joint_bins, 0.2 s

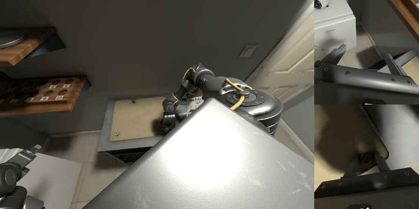R joints 61 45 -124 108 -40 -35 21, 306 -317 18, 0 0 -100, -85 -53 0, 46. L joints 12 1 11 135 -27 -102 29, 512 324 338, 69 21 -69, 29 -96 0, 110. Torso joints 945. Base. Head -41 54. Camera 106 -48 811, 45 -38 -81, -65 -76 0

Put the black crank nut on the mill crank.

128 128 128 128 128 128 128 37 128 128 128 128 128 128 128 255 128 128 128 128 128 128
